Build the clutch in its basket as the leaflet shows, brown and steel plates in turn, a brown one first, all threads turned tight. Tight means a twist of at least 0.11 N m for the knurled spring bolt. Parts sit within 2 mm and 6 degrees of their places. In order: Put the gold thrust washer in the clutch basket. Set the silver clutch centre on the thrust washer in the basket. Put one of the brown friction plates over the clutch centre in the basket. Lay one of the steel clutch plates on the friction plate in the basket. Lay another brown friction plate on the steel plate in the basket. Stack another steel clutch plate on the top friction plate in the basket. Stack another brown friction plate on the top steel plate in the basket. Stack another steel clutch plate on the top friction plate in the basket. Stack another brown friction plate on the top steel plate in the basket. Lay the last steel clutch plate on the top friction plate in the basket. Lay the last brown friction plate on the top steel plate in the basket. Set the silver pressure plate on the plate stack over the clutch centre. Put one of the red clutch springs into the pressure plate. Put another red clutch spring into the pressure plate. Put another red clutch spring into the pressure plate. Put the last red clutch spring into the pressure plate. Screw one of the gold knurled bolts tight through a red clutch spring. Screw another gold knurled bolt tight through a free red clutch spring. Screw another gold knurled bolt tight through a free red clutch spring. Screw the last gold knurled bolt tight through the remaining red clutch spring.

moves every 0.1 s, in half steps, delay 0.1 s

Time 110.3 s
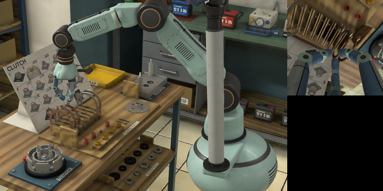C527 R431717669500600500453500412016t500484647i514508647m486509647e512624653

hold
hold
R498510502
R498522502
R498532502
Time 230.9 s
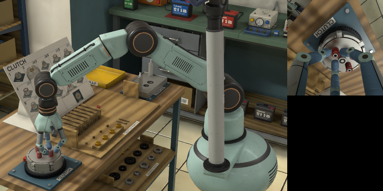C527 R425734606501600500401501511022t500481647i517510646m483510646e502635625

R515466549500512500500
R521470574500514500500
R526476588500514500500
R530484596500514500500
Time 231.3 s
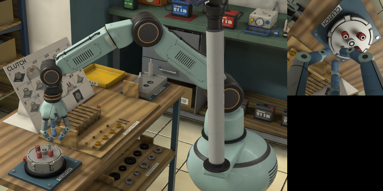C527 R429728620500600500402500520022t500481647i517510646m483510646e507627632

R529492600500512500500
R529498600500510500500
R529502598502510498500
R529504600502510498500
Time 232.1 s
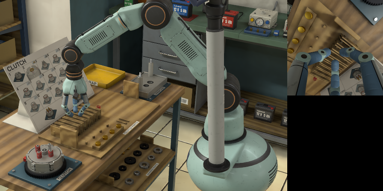C527 R442728664500600499407500536022t500481647i517510646m483510646e515620651

R529512600500510498500
R529514598500510500500
R529516598502512500500
R530518596502512500500
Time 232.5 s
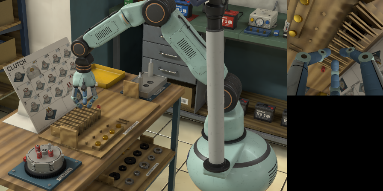C527 R448731686500600499410501543023t500481647i517510646m483510646e517621660

R529520598502514500500
R528524596502516500500
R526530594502518500500
R524538584500522500500
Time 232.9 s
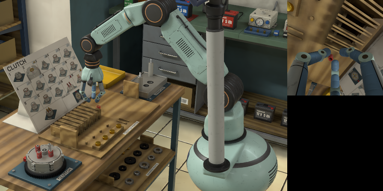C527 R454736707500600500416500554023t500481647i517510646m483510646e517626670

R519542569500526500500
R513538543502524500500
R507528520502520500500
R502516506
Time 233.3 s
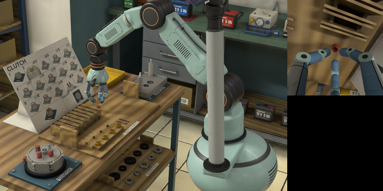C527 R457744717500600499426501568023t500481647i517510646m483510646e516631677

R500506502502504500500
hold
R500500498500500500500
hold
R500500500
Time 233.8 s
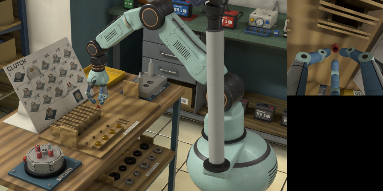C527 R458745717500600500427500569023t500481647i517510646m483510646e516631677

R500502500
R500514500
R498526500
R498530500
R498528500
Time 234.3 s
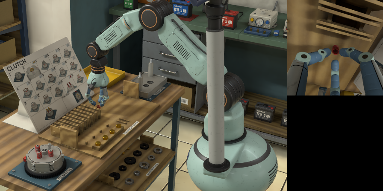C527 R457749717500600500427500569023t500481647i517510646m483510646e514634678

R500518498
hold
hold
Rt500506500i496498500m504498500
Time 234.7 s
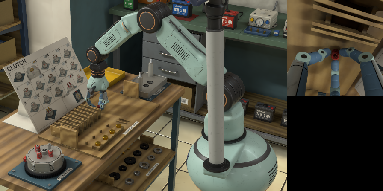C527 R457752717500600500427500569023t500481647i517510646m483510646e514635678

hold
Rt500506500i496497500m504498500
Ri496497500m504497500
Rt500503498i496498498m503498498
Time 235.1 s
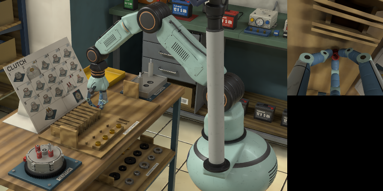C527 R457752717500600500427500569015t500486647i514508647m486508647e514635678

Rt500506496i492496495m507496495
Rt500510495i489494493m511494493
Rt500509496
Ri491494495m510494495
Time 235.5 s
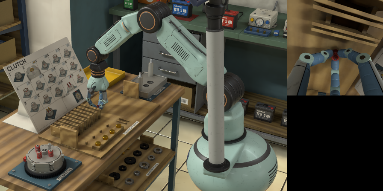C527 R457752717500600500427500569012t500487646i512508646m487508646e514635678

hold
hold
R500486500
R498472496
R493462480
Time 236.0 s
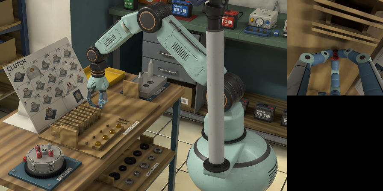C527 R457750717500600500427500569012t500487646i512508646m487508646e514633677

R487458461
R478454438500502500500
R473452420
R470458410
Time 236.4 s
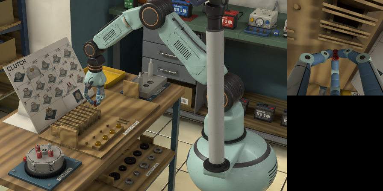C527 R454741707500600500428500569012t500487646i512508646m487508646e516627669

R468466408
R466472405498502500500
R466472405
R466474405
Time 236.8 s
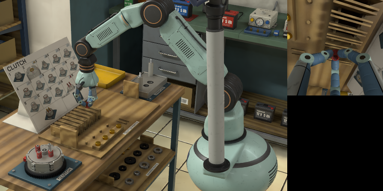C527 R446733686500600500429500570012t500487646i512508646m487508646e515623659

R466476405
R465478401500502500500
R467480402
R467480402
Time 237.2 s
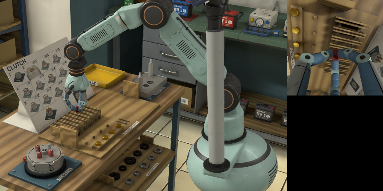C527 R439728665500600501429500571012t500487646i512508646m487508646e513622650

R466482404
R465482401498502500500
R464484403
R466486404
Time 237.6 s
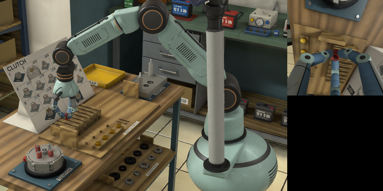C527 R432724644500600500430500571012t500487646i512508646m487508646e510624641

R467488402
R466492404498502500500
R470496414
R476504434500504502500
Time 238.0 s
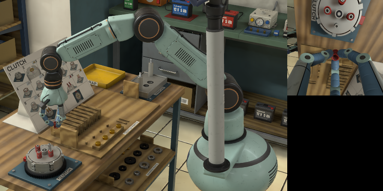C527 R424722623501600500430501572012t500487646i512508646m487508646e505630632

R485512459500504502500
R493518481
R498520496
R500514500
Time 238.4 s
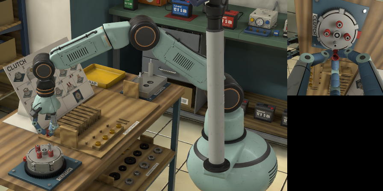C527 R422725615500600500432500573012t500487646i512508646m487508646e502633629

R500506500
Ri491493495
hold
hold
